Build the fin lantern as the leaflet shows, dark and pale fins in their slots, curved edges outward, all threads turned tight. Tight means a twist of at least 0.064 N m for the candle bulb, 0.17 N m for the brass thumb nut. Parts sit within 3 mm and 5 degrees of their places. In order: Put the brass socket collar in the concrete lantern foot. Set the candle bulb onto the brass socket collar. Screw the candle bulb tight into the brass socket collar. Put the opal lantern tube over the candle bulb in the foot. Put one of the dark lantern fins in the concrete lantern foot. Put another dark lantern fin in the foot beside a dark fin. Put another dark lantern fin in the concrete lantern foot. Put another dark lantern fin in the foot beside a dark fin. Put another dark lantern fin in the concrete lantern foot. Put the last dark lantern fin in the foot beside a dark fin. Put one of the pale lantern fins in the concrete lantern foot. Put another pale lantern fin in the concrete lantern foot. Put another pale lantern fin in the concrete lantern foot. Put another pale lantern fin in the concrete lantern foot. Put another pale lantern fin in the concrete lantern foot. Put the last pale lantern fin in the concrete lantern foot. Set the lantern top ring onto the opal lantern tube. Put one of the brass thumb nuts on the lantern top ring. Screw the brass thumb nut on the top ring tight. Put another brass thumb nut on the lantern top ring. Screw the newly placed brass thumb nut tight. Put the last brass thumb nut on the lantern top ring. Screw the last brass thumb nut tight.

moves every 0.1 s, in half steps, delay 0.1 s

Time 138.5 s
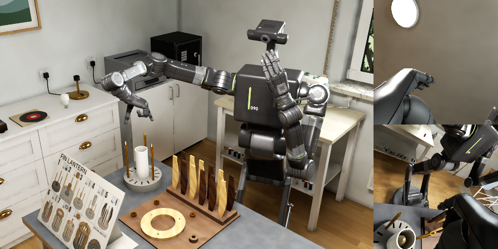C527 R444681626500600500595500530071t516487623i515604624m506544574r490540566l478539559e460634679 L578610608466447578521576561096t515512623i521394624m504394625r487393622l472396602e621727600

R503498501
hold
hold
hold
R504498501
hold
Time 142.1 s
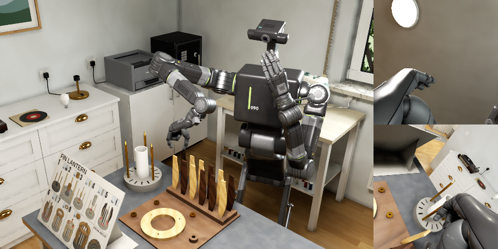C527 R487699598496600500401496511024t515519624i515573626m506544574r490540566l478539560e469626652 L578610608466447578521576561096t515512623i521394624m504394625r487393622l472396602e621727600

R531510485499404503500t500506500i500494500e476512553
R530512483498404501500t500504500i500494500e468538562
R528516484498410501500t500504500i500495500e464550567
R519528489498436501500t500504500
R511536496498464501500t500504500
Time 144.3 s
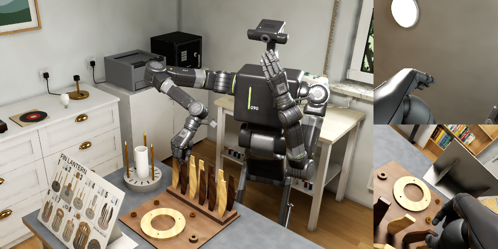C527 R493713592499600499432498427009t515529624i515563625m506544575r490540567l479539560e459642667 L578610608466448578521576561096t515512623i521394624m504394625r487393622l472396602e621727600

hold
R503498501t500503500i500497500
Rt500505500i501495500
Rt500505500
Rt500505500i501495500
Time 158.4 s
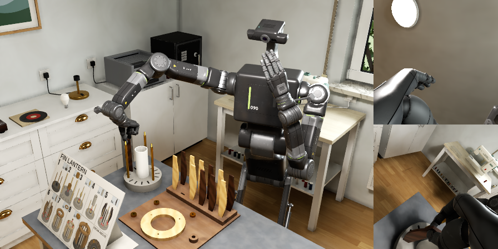C527 R428711635500600499546501589000t516536625i516556625m506545563r490543556l478542551e463631664 L578610608466448578521576561096t515512623i521394624m504394625r487393622l472396602e621727600

Rt500497500i499503500
Rt500497500i499504500
Rt500498500m500499504r500499504l500499503
Ri500503500r500499503
Rm500499508r500498507l501498506
Ri500501500m500500505r500499504l500499503
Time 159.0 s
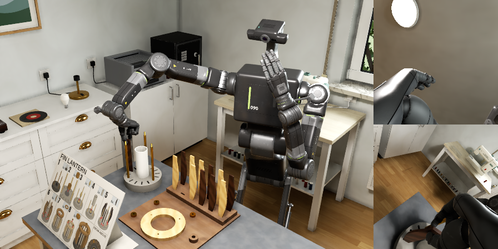C527 R428711635500600499546501589004t516533625i516560625m506544566r490542558l478541553e463631664 L578610608466448578521576561096t515512623i521394624m504394625r487393622l472396602e621727600

R502498499l500500503
Rt499500500m500500502r500500502l500500502
Rm500500502r500500502
Rm500500502r500500502
Rm500500502r500500502l501500501
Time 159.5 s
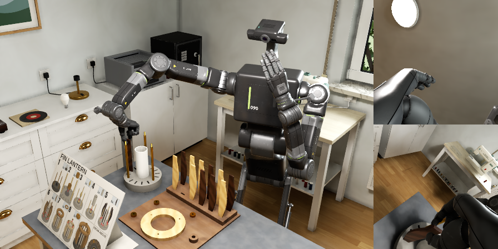C527 R428711635500600499546501589004t515533625i516561625m507544573r490541564l478540558e463631664 L578610608466448578521576561096t515512623i521394624m504394625r487393622l472396602e621727600

Rm500500502
R502492499
R502470499r500499501l500499501
R502446499500498500500
R503422501500484500500
R504406501500464500500
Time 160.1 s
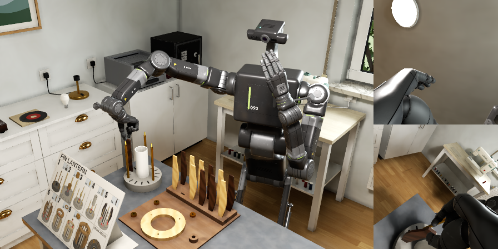C527 R427705634500600499545501589004t515533625i516561625m507544574r490540566l479539560e464628664 L578610608466448578521576561096t515512623i521394624m504394625r487393622l472396602e621727600

R504400501501442502500
R504404501503430501500
R503420501503434501500
R503440501502450499500
R503468501502472499500
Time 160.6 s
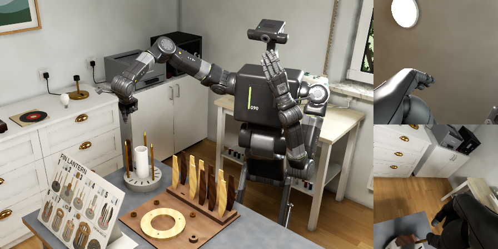C527 R428682634500600500496500600004t515533625i516561625m507544574r490540566l479539560e469615672 L578610608466447578521576561096t515512623i521394624m504394625r487393622l472396602e621727600

R502486499
hold
hold
hold
hold
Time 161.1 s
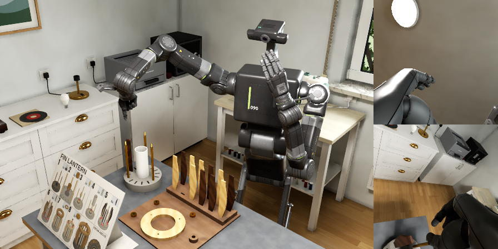C527 R428680634500600500488500599004t515533625i516561625m507544574r490540566l479539560e470613673 L578610608466448578521576561096t515512623i521394624m504394625r487393622l472396602e621727600

R503498501
R503498501498500501500
R501500502496502501500
R501502504492506501500
R501506504487508498500
R501508504480512498500e495504527
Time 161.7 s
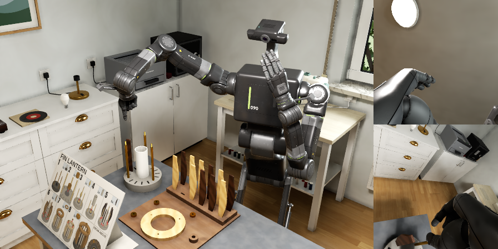C527 R427680635500600496491504600004t515533625i516561625m507544574r490540566l479539560e470613675 L578610608466448578521576561096t515512623i521394624m504394625r487393622l472396602e621727600

R499510504478514499500e498502530
R501510502474518498500e498504537
R502514499469522496500e496508544
R501514497465526495500e495510548
R502516495460528495500e497512552
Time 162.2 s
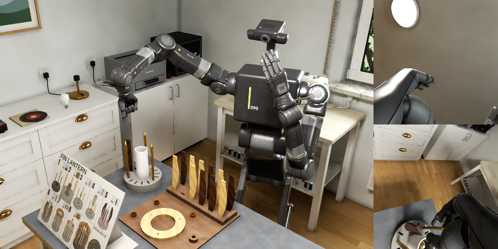C527 R427684634500596471509529595004t515533625i516561625m507544574r490540566l479539560e469615686 L578610608466448578521576561096t515512623i521394624m504394625r487393622l472396602e621727600

R502518489457532492500e496518556
R505518484454538488500e494524557
R507516477451542485500e494530557
R508514468449546482500e495536559
R507508459446548478500e494542557
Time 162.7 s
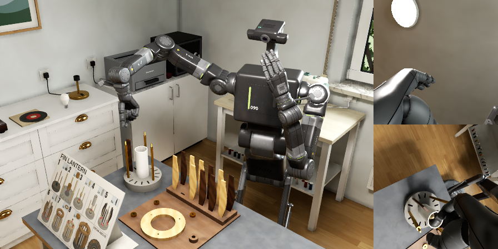C527 R427688628494579439539558571004t515533625i516561625m507544574r490540566l479539560e468619697 L578610608466448578521576561096t515512623i521394624m504394625r487393622l472396602e621727600

R509504452447552474500e493548553
R509500446445554468500e492558549
R509494440444556460500e492562543
R509490434446556453500e491568535
R509486429448556448500e490572527
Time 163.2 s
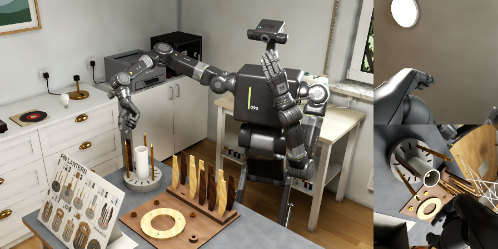C527 R428688614476547415578561512004t515533625i516561625m507544574r490540566l479539560e466631710 L578610608466448578521576561096t515512623i521394624m504394625r487393622l472396602e621727600

R512480424450554441500e489574518
R514476419452552434500e487576506
R516474416454550429500e485578494
R521476413459546423500
R526476411466540419500
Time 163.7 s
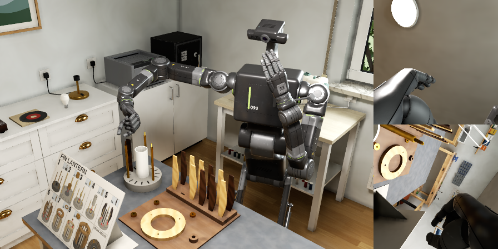C527 R430682595457532416589504455004t515533625i516561625m507544574r490540566l479539560e463650713 L578610608466448578521576561096t515512623i521394624m504394625r487393622l472396602e621727600

R536478407471534415500e484562459
R545476404476530413500e484556446
R557476402483524413500e485542438 Le499500498
R572478401490518415500
R584478406497514418500
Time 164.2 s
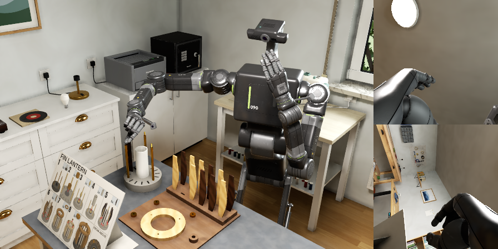C527 R441678571464548420549437440004t515533625i516561625m507544574r490540566l479539560e459664701 L578610608466447578521576561096t515512623i521394624m504394625r487393622l472396602e621727601

R596478410504510420500
R609480418512506424500
R617484428518504430500
R623488441523504439500e499480422
R626492454528504446500e502468425
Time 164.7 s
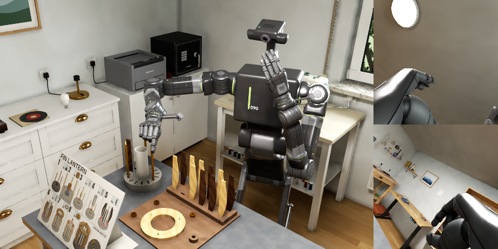C527 R468675550498569427497427431004t515533625i516561625m507544574r490540566l479539560e457665681 L578610608466447578521576561096t515512623i521394624m504394625r487393622l472396602e621727600

R623494470533506455500e505454428
R617498485536506462500e511444433 Le498500501
R609502498538508470500e515436438
R597506511539510478500e517436445
R584508522540514486500e521432450
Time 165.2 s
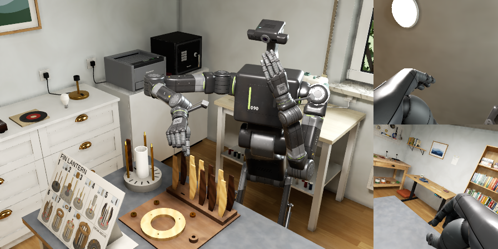C527 R498676546521584450470457415004t515533625i516561625m507544574r490540566l479539560e459654663 L578610608466447578521576561096t515512623i521394624m504394625r487393622l472396602e621727600

R570510531539516491500e524430458
R557508537537518498500e526432464
R544508542535520503500e528432469
R532508544532520506500e529434475
R519506544528522507500e530438481
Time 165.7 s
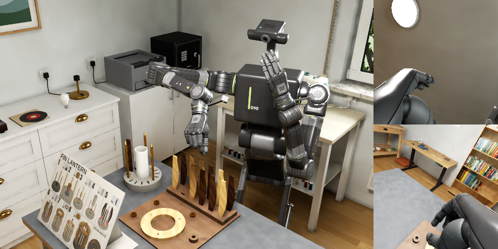C527 R513679556519595475455486412004t515533625i516561625m507544574r490540566l479539560e465637652 L578610608466447578521576561096t515512623i521394624m504394625r487393622l472396602e621727600

R512504547527522510500e529442486
R505500545523522511500e528446490
R500498542519520512500e527452493
R496496537517518511500e524458496
R495494534515518512500e522464497
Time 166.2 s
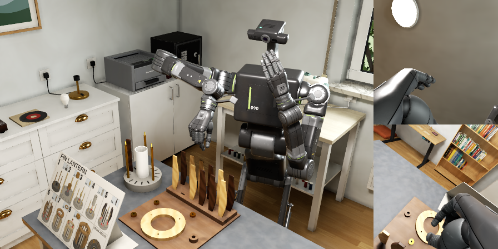C527 R513681568507600493438499421004t515533625i516561625m507544574r490540566l479539560e473620650 L578610608466447578521576561096t515512623i521394624m504394625r487393622l472396602e621727600

R495494529512516511500e520470497
R496496525509512508500e515478499
R497494516506508506500e511482501
R499496511e506490500
hold
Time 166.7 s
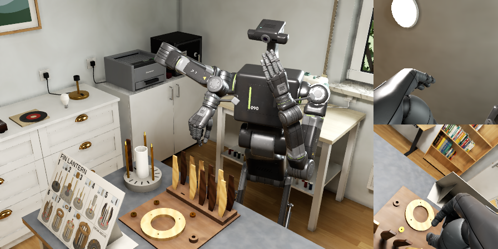C527 R512680574500600500431500428004t515533625i516561625m507544574r490540566l479539560e476615649 L578610608466448578521576561096t515512623i521394624m504394625r487393622l472396602e621727600

hold
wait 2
R503494501500478500500
R503494501500452500500t500499500
R503506501502426499500e457538548
R503518503502410499500i499501500
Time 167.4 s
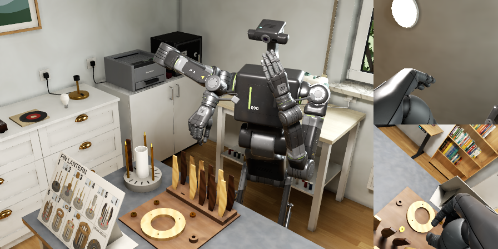C527 R512679574500600500443500418004t515533625i516561625m507544574r490540566l479539560e473617653 L578610607466447578521576561096t515512623i521394624m504394625r487393622l472396602e621727600

R503524503502404499500
R503524501500404500500i500501500e464556536
R504524499500406500500i500501500e474550522
R504524501502410499500e479556505
R506524500502408499500t501499500e479578488
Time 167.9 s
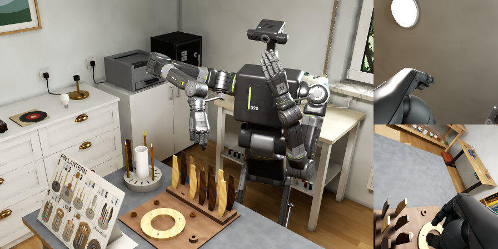C527 R512685574499600502520503402006t515532625i515562625m507544574r490540566l479539560e464630662 L578610608466448578521576561096t515512623i521394624m504394625r487393622l472396602e621727600

R504524501502406499500e486580473
R503526501500402500500t500499500i500501500e498566458
R504528501500400500500e510544448
R507528502500398500500t500499500e520534434
R507528502501396502500e528528427
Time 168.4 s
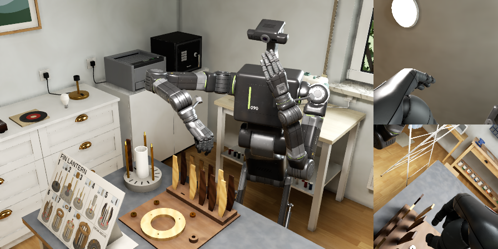C527 R512692574497600502586504448007t515531625i516562625m507544574r490540566l479539560e462646654 L578610608466448578521576561096t515512623i521394624m504394625r487393622l472396602e621727600

R507526502501396502500e536522420
R505526502501398502500e541520422
R505526502499398503500i500501500e545514427
R505528502499400503500e547512433
R505532502499414503500e542510443
